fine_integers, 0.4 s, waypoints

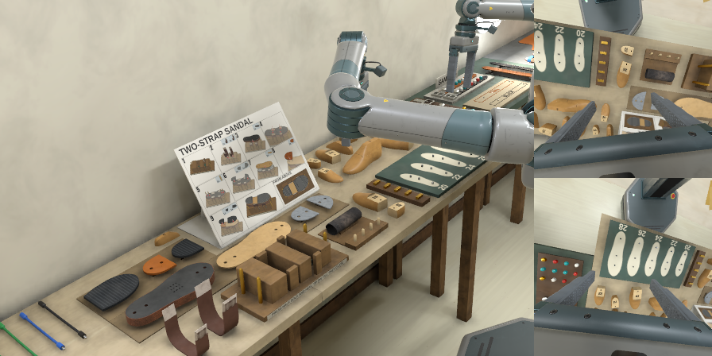R 404 -481 190, 3 20 -98, 21 96 21, 128. L 594 16 211, 0 0 -100, 0 100 0, 128. Base. Camera -21 1701 1001, 42 -78 -46, -89 -44 -8
40405,-48056,19036,3301,30945,3237,12800,59447,1608,21119,-3,-31396,-24,12800,0,0,0

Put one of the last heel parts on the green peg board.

47001,-41243,12993,3495,31287,5442,12800,59447,1604,21084,-6,-31404,-21,12800,0,0,0
